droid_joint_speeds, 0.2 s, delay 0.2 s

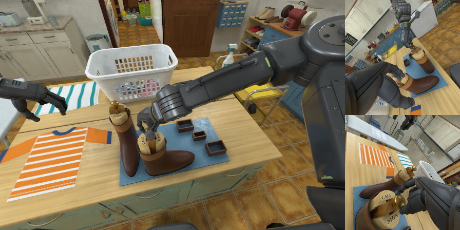R joints 111 23 -113 123 62 -48 69, 420 45 323, 0 0 -100, 71 71 0, 5, tips -2 27 104, 26 53 105, 5 37 59, -8 35 53, -18 34 47. L joints 118 81 -104 107 123 -74 -43, 434 319 419, -1 0 -100, -37 93 0, 52, tips 13 -7 105, 20 -72 105, 6 -72 105, -8 -34 55, -18 -33 50. Torso joints 898. Base. Head -6 48. Camera 132 -6 716, 66 -7 -74, -10 -100 0

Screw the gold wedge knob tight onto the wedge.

[0.00, 0.00, 0.00, 0.00, 0.00, 0.00, 0.00, 1.00, 0.010, 0.005, -0.008, -0.007, 0.002, -0.001, 0.000, 0.000, 0.000, 0.000, 0.000, 0.000, 0.000, 0.000, 0.000, 0.00, 0.00, 0.00, 0.00, 0.00, 0.00, 0.00, 0.35, 0.000, 0.000, 0.000, 0.000, 0.000, 0.000, 0.000, 0.000, 0.000, 0.000, 0.000, 0.000, 0.000, 0.000, 0.000, 0.000, 0.000, 0.000, 0.00, 0.00, 0.00]
